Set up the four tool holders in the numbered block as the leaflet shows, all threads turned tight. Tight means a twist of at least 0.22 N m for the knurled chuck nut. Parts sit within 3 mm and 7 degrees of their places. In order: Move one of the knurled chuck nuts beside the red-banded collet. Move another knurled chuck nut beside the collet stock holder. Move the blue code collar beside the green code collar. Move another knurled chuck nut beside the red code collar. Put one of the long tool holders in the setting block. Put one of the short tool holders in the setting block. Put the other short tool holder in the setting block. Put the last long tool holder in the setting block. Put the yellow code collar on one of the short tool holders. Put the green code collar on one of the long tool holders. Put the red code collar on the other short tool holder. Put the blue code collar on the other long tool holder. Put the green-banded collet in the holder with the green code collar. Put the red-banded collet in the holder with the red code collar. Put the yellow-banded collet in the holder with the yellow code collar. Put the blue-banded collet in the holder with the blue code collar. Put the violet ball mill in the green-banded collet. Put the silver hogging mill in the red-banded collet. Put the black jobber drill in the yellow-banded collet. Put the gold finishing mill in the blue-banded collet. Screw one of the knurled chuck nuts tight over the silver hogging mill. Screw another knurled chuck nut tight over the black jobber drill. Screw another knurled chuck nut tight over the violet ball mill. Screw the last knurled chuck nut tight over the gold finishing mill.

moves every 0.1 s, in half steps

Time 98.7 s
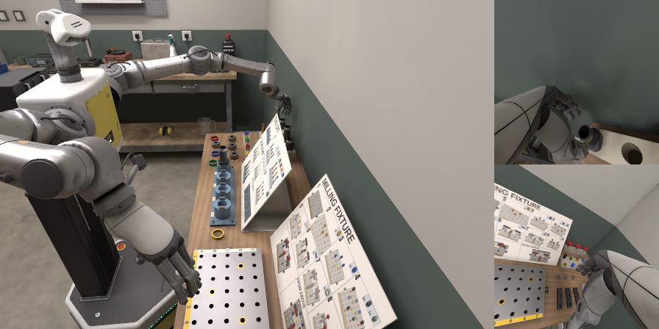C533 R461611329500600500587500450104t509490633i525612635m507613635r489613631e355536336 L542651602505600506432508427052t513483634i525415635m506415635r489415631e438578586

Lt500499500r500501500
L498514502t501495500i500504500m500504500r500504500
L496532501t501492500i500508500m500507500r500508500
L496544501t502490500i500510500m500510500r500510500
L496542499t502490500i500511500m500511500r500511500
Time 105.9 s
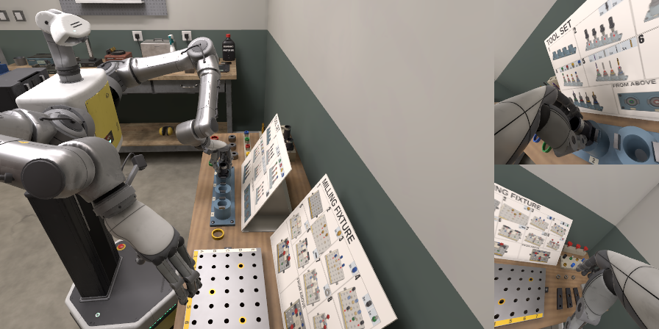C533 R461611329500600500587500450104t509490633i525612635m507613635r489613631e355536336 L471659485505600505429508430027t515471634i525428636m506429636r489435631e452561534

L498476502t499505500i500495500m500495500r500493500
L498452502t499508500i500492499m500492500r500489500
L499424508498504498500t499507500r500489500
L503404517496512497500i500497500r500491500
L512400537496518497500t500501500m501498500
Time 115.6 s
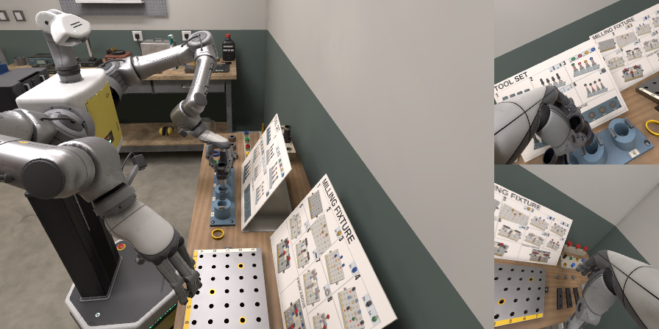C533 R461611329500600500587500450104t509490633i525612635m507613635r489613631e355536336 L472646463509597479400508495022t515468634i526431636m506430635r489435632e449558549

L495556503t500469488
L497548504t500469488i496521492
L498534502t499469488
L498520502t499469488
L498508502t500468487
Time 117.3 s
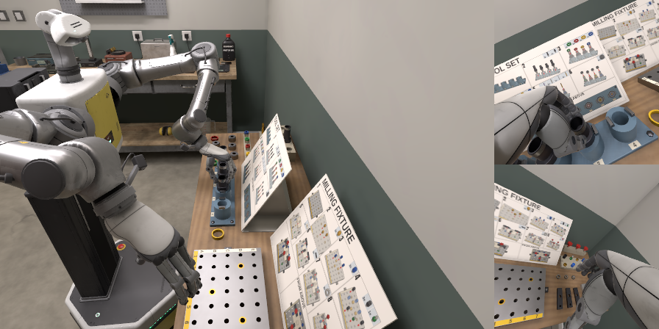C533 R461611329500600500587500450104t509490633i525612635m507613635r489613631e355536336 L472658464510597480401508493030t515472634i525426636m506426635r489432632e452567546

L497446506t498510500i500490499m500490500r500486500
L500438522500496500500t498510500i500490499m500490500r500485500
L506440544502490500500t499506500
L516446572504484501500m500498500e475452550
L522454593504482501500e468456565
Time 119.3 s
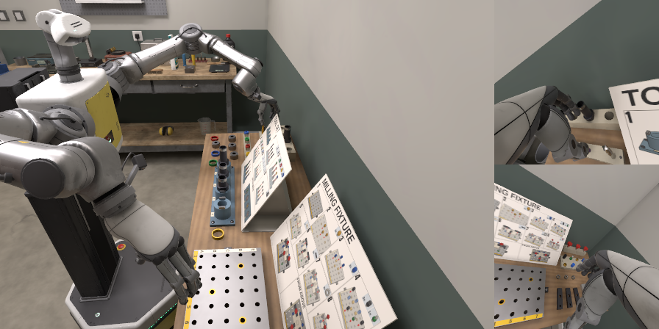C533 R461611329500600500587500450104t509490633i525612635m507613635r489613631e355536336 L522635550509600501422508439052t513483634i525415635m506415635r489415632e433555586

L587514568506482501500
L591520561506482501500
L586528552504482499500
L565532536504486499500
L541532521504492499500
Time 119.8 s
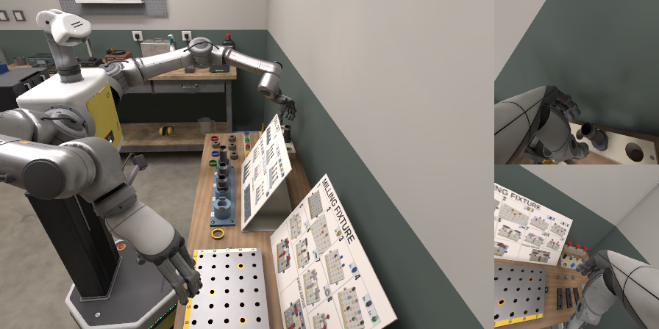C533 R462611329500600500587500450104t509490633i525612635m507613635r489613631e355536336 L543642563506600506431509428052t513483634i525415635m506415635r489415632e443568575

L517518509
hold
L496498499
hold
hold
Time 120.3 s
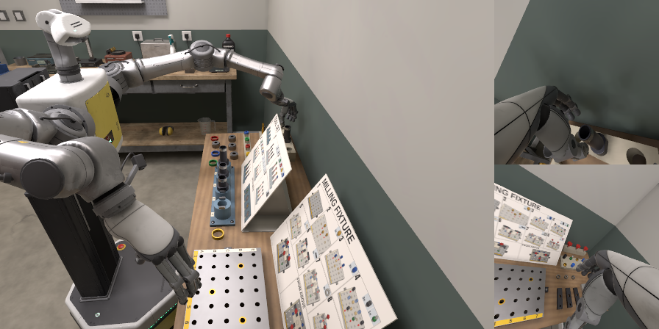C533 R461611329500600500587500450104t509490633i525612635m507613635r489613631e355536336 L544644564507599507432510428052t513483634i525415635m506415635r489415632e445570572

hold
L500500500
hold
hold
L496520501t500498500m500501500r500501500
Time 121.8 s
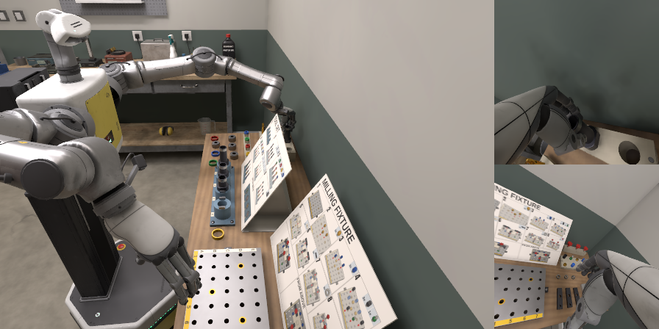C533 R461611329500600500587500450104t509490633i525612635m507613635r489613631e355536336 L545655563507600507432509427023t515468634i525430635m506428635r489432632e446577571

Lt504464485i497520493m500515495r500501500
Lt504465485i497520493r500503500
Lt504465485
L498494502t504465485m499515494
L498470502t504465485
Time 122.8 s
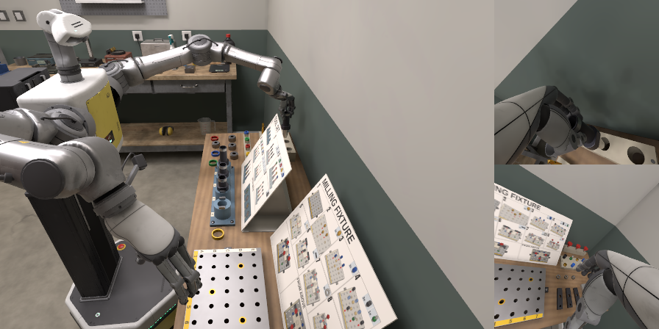C533 R461611329500600500587500450104t509490633i525612635m507613635r489613631e355536337 L540634562507600507432510427022t516468634i525430635m506428636r489435632e442565575

L425428462t503465485
L417438451t503465485
L415448438t503465485e477444504
L417456432t503465485e483452495
L420464423t503466485e490460486
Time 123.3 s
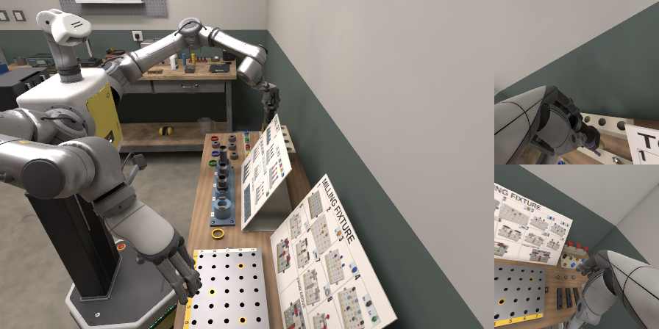C533 R461611329500600500587500450104t509490633i525612635m507613635r489613631e355536336 L520621547508599507432510427022t516468634i525430635m506428636r489435632e434549580

L423470419t503466485e498468479
L428474412t503466485e506472468
L431478409t503466486e511476459
L436482405t503466486e515478450
L438486404t503466486e520482443
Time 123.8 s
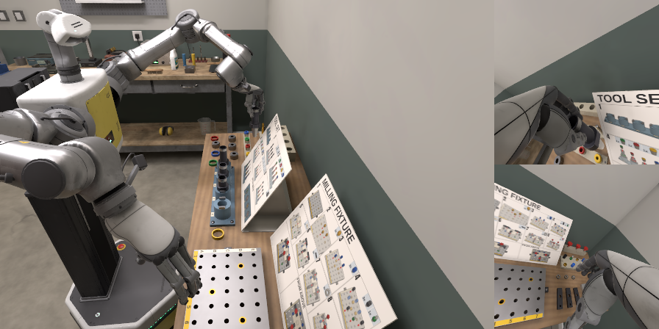C533 R461611329500600500587500450104t509490633i525612635m507613635r489613631e355536336 L502617524508599507432510427022t516468634i525430635m506428636r489435632e434541572

L442488400t502466486e524486435
L445490399t502466485e525488427
L449496398t502466485e526494421
L451498396t502466486m501516494e525498415
L455500397t502466486e524502411
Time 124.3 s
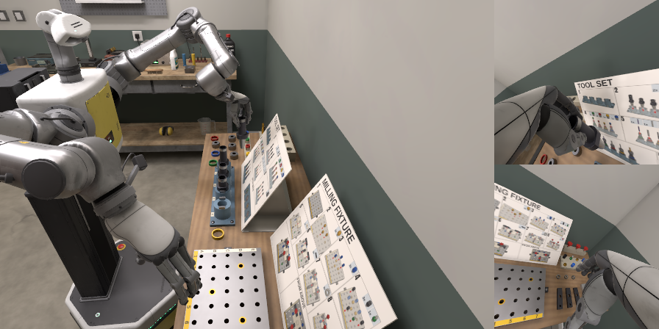C533 R461611329500600500587500450104t509490633i525612635m507613635r489613631e355536336 L489616497507599507432510427022t516468634i525430635m506428636r489435632e440538554

L458502395t502466485e523504407
L462504394t502466485e519508402
L464508394t502466485e516514399
L466514394t502466485m499516493e512520399
L470516395t502466485e508524398
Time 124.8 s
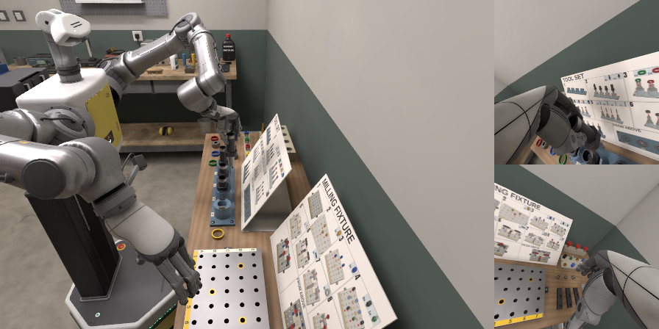C533 R461611329500600500587500450104t509490633i525612635m507613635r489613631e355536336 L480620469507600507432510427022t516468634i525430635m506428636r489435632e444540529

L473520398t502466485e502526397
L475526398t502466485
L479534403t502466485
L481542411t502466485
L486546439t502466485
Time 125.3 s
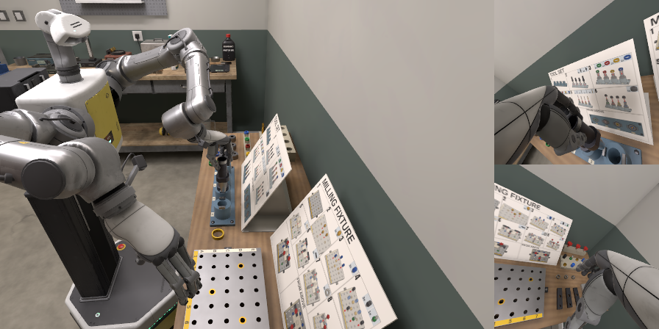C533 R461611329500600500587500450104t509490633i525612635m507613635r489613631e355536336 L474630443506600507432510427022t516468634i525430635m506428636r489435632e443549502

L492542466t502466485
L498524489t502466485
L498504500t502466485
Lt501466485
Lt501466486
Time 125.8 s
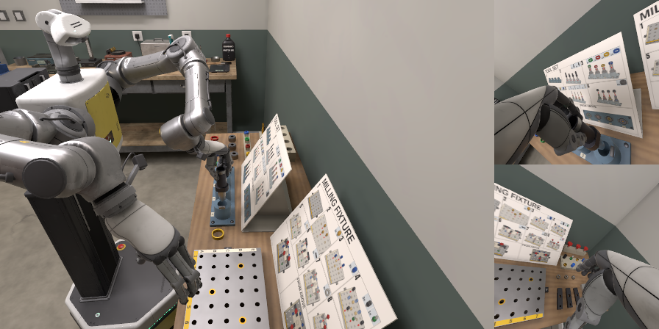C533 R461611330500600500587500450104t509490633i525612635m507613635r489613631e355536337 L474635441507600507432509427022t516468634i525430635m506428636r489435632e443554497

L498494502t501466486
Lt501466486
L497494504t501466486
Lt501466486
L497492504t501466486
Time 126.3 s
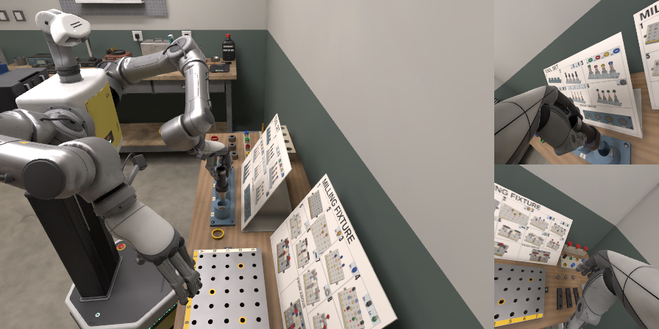C533 R461611329500600500587500450104t509490633i525612635m507613635r489613631e355536336 L474635441507600507432509427022t516468634i525430635m506428636r489435632e443554497

Lt501466486
Lt501466486m500516493
Lt501466486
L495504503500502498500t501466486
L493524505500504498500t501466486
L493542503500504500500t501466486
L495554503t501466486
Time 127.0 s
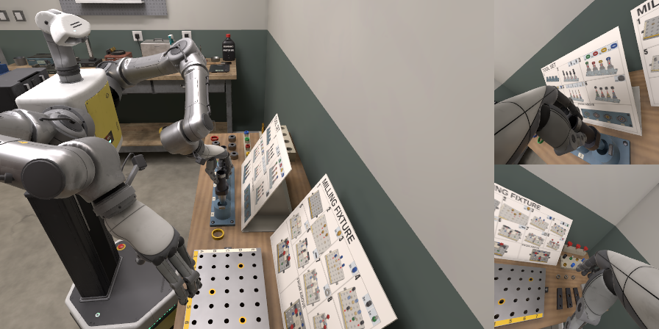C533 R461611329500600500587500450104t509490633i525612635m507613635r489613631e355536336 L474641441507599507431510429022t516468634i525430635m506429636r489435632e444557497

L498552502t501466486
L498542502t501466486
L496526501t501466486
L495512503t501466486
L497502504t501466486
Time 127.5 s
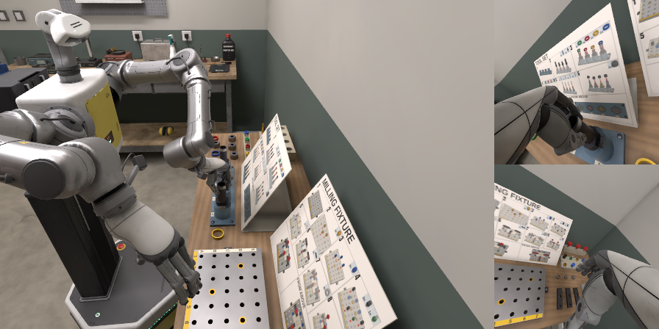C533 R461611329500600500587500450104t509490633i525612635m507613635r489613631e355536336 L474652441507600507431510429022t516468634i525430635m506429636r489435632e445564495

L497498504t500466486
Lt501466485
Lt500466485
Lt500466486
L498500502t500482494i499510497m500508497
Lt500499500i500499500m500500501e504518501
L497498504500498500500t500501500m500499500r500499500
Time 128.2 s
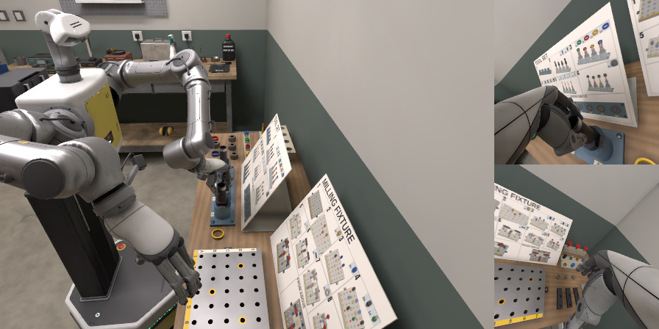C533 R461611329500600500587500450104t509490633i525612635m507613635r489613631e355536336 L474652441507599507431510429024t515470634i525430635m506429636r489435632e445565495

Lm500499500
Li500499500m500499500r500498500
L496496501t500499500i500499500m500498500r500498500
L498480502t500503499i500495500m500495500r500495500
L498456502t499507499i499491499m500493499r500489500
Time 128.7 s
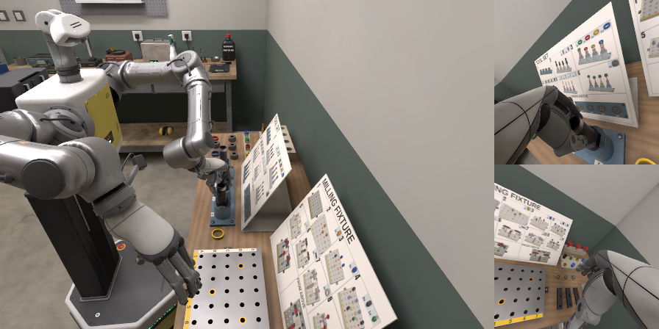C533 R461611329500600500587500450104t509490633i525612635m507613635r489613631e355536336 L474651441507600507431510428030t515472634i525427635m506426636r489432632e446565496

L500442498500506500500t498510500i500489500m500491500r500485500
L505442493500518500500t498510500i500489500m500490499r500485500
L511460482498528502500t498510501i500490501m500489500r500487500
L518486469497534504500t499508500i500492500m500491500r500490500
L517508460497536504500m500495500e503516494
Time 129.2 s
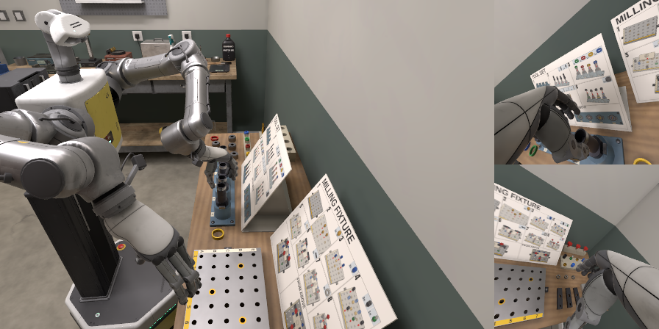C533 R461611329500600500587500450104t509490633i525612635m507613635r489613631e355536336 L476640437507600505419508441060t512487634i525410636m506410635r489411632e445557498

L512522457498538502500i500499500e507530495
L503530460498538502500
L498536463498538502500
L492538466498538502500
L487540469498538502500
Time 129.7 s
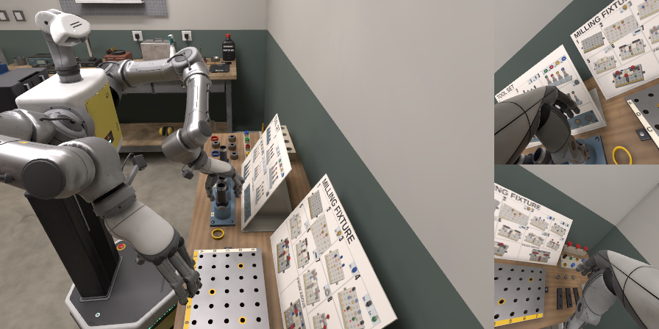C533 R461611329500600500587500450104t509490633i525612635m507613635r489613631e355536336 L478648426505600502404506472064t512489634i525409636m506408635r489408632e446563497

L484542473497538504500
L482544474497538504500
L481546478497538504500
L483546483500538502500
L484548487500536502500
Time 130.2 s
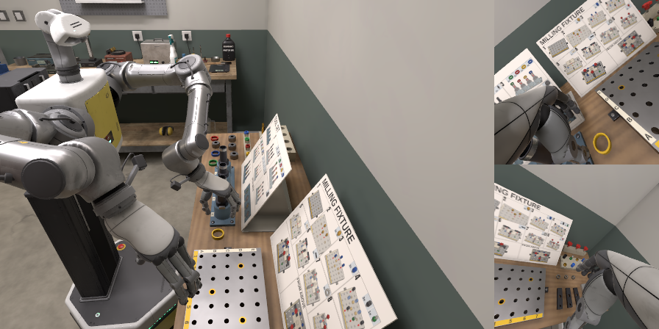C533 R461611329500600500587500450104t509490633i525612635m507613635r489613631e355536336 L474660419503600500400503506064t512489634i525409636m506408635r489408632e448570499

L486548489499536504500
L489546494499532504500
L494540499500526502500
L496528501498518502500
hold
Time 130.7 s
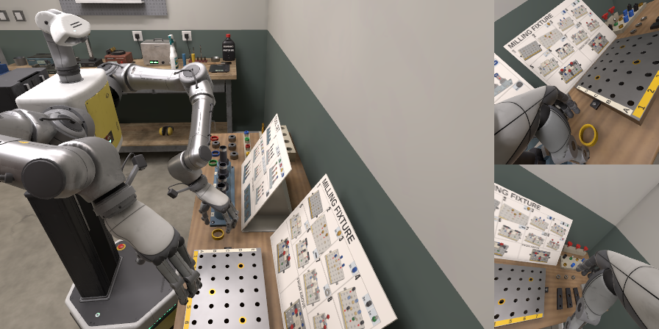C533 R461611329500600500587500450104t509490633i525612635m507613635r489613631e355536336 L472672417500600500405500531064t512489634i525409636m506408635r489408632e449577501

hold
L498498502
hold
L498508502t501496500i500503500m500503500r500503500
L495522503500500498500t501493500i500507500m500507500r500507500
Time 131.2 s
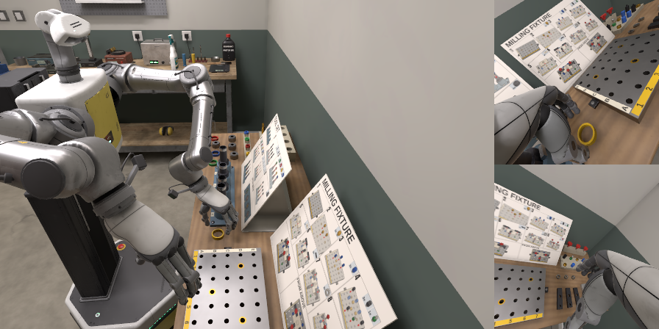C533 R461611329500600500587500450104t509490633i525612635m507613635r489613631e355536336 L472673417500600499405500532063t512488634i525410636m506409635r489408632e449577502

L495532503t502490500i500510500m500510500r500510500e501538492
L498534502t502489500i500511500m501511500r500511500e506550503
L498526502t502490500i500511500m501511500r500511499e504552511
L498516502500500500500t501491500i500506500m500511500e503538509
L498506502t499503500i500501500m500505500r500506500e501526506
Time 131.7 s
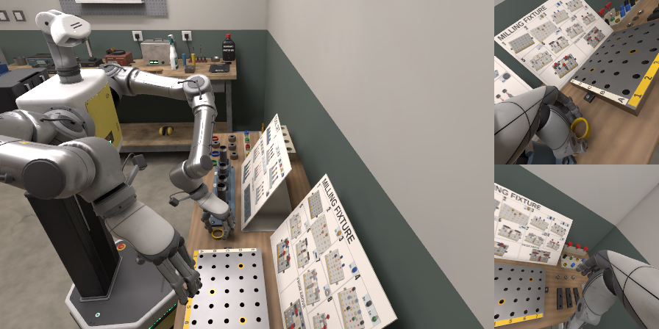C533 R461611329500600500587500450104t509490633i525612635m507613635r489613631e355536336 L472680417500600500405500532036t514477634i525423636m507425636r489425631e450587503

Lt500498499i499503499m500499499r500504500e500516502
Lt501492498i499505499m500499499
Lt501487497i499506498m500500499
Lt501488498m500502500
L498484502t501489498i500507498m500503499r500501500
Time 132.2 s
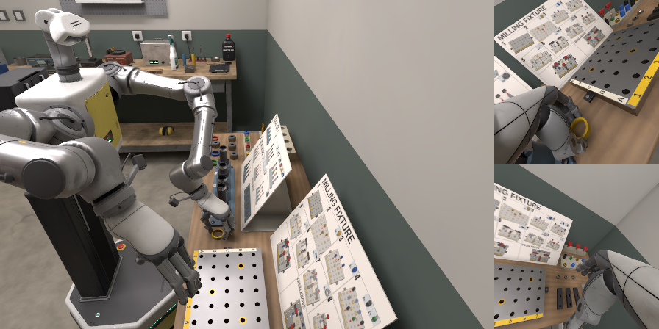C533 R461611329500600500587500450104t509490633i525612635m507613635r489613631e356535336 L472680417500600500405500532036t514476633i525424635m507423635r489428631e450589504

L498456502t500490498i500508499
L497422506t500490498i499508499
L496398509t500490498
L493386515t500490499
L492386523t500490498
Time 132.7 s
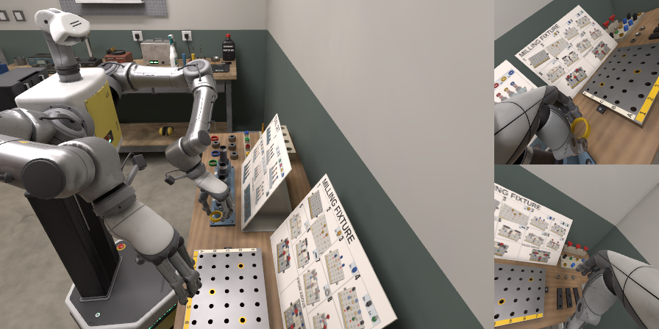C533 R461611329500600500587500450104t509490633i525612635m507613635r489613631e355535336 L471658420501600499405501532035t514476634i525424635m507424635r489429631e451575508

L492392535t500490498
L491398549t500490498
L490416569t500490498
L488440589t500490498
L492470604t500490498
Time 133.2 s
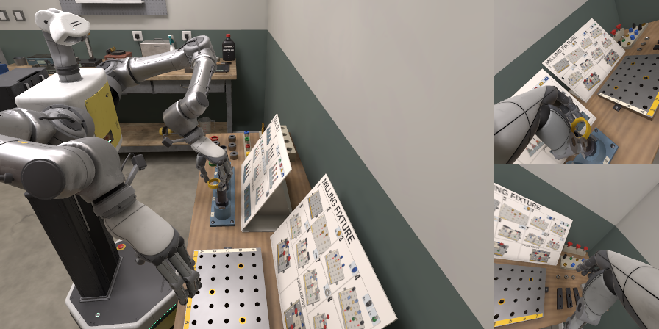C533 R461611329500600500587500450104t509490633i525612635m507613635r489613631e355535336 L469637436501600499405501532035t514476634i525424636m507424635r489429631e451558525

L499496611t500490498
L505522611t500490498
L512540604t500490498
L514550584t500490498
L511550555t500490498
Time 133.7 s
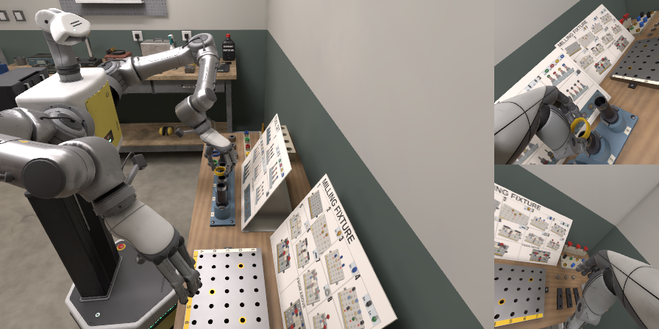C533 R461611330500600500587500450104t509490633i525612635m507613635r489613631e355535336 L472645461501600499405501532035t514476634i525424636m507424635r489429631e450559549

L505538529t500490498
L500518510t500490498
Lt500490498
L498498502t500490498
Lt500490498
L499504504t500490498m500503500
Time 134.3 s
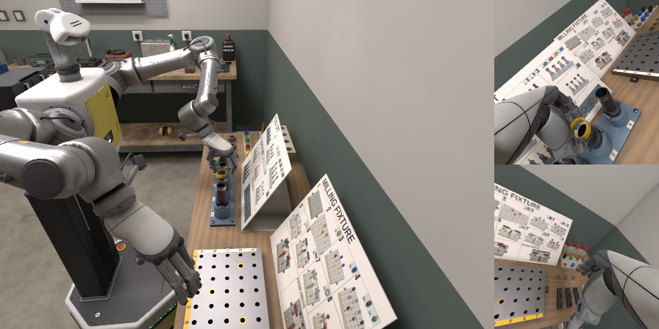C533 R461611329500600500587500450104t509490633i525612635m507613635r489613631e355535336 L473649463500600500405500532035t514476634i525424636m507424635r489429631e450563552

L500514502t500490498
L500522502t500490498
L498526502t500490498
L496530501t500490498
L498538502t500490498
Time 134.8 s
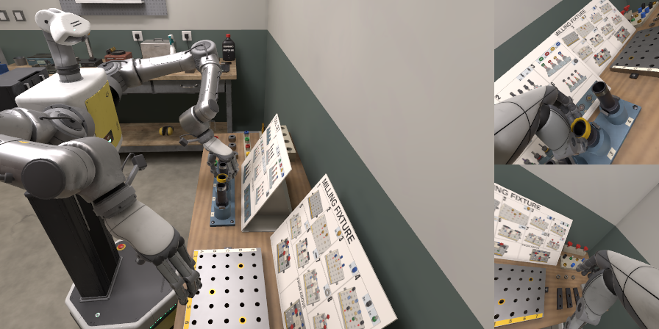C533 R461611329500600500587500450104t509490633i525612635m507613635r489613631e355535336 L473655463500600500405500532035t514476634i525424636m507424635r489429631e451567551

L498534502t500490498
L498522502t500490498
L498510502t499490498
Lt499490498m500503499
Lt499490498
